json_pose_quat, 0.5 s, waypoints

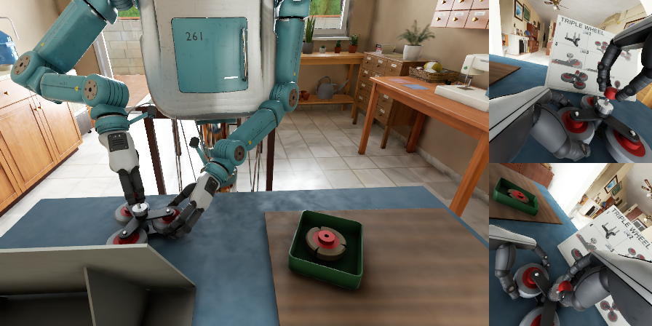R 414 -188 107, 0 0 -100, 97 26 0, 13, tips 15 32 124, 24 62 125, 6 59 125. L 405 -128 27, 9 -82 -57, -99 -12 1, 72, tips 15 -6 124, 24 -92 126, 6 -93 125. Base. Camera 904 -17 437, -87 12 -48, 14 99 -1
{"right": {"position": [0.414, -0.188, 0.107], "rotation": [0.001, -0.608, -0.794, 0.000], "gripper": 0.013, "thumb": [0.015, 0.032, 0.124], "index": [0.024, 0.062, 0.125], "middle": [0.006, 0.059, 0.125]}, "left": {"position": [0.405, -0.128, 0.027], "rotation": [0.311, 0.665, -0.586, 0.342], "gripper": 0.072, "thumb": [0.015, -0.006, 0.124], "index": [0.024, -0.092, 0.126], "middle": [0.006, -0.093, 0.125]}, "base": [0.000, 0.000, 0.000]}

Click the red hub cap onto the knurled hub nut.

{"right": {"position": [0.413, -0.188, 0.095], "gripper": 0.000, "thumb": [0.016, 0.048, 0.119], "index": [0.023, 0.055, 0.123], "middle": [0.006, 0.052, 0.122]}, "left": {"position": [0.405, -0.127, 0.028], "gripper": 0.057, "thumb": [0.017, -0.035, 0.120], "index": [0.023, -0.077, 0.126], "middle": [0.006, -0.077, 0.124]}}
